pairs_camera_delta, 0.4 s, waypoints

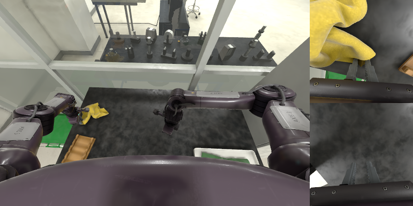R 80 157 683, -1 53 85, 42 -77 48, 25. L -548 136 863, -14 55 83, 18 83 -52, 17. Base. Head 0 58. Camera 1620, 0 -53 -85

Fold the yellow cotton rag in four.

R: position x=+0 y=+0 z=+0 | L: position x=+1 y=-1 z=+3 rotation rx=-0.1 ry=+0.0 rz=+0.0 grip=-10 | base forward=+0 left=+0 turn_left=+0.0
